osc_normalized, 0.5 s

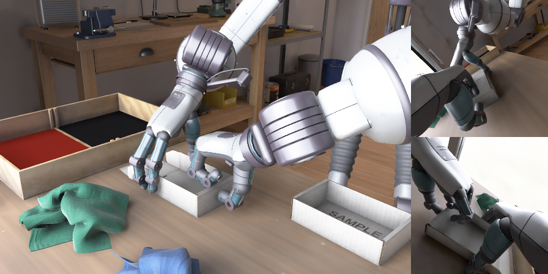R 601 -371 26, 0 -2 -100, 94 -33 1, 106, tips 19 -8 153, 29 119 155, 5 118 154. L 641 -270 23, -10 -27 -96, 35 89 -29, 12, tips 24 -35 133, 26 -81 136, 9 -54 91. Camera 1245 -22 401, -85 -37 -38, -40 92 0

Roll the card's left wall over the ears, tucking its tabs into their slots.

[0.000, 0.001, 0.000, 0.000, 0.000, 0.000, -1.00, 0.024, -0.133, -0.068, 0.005, 0.150, -0.054, 0.004, 0.144, -0.043, 0.010, 0.035, -0.038, 0.178, -0.075, 0.001, 0.80, 0.000, 0.000, 0.000, 0.000, -0.001, -0.007, 0.001, 0.001, 0.016]
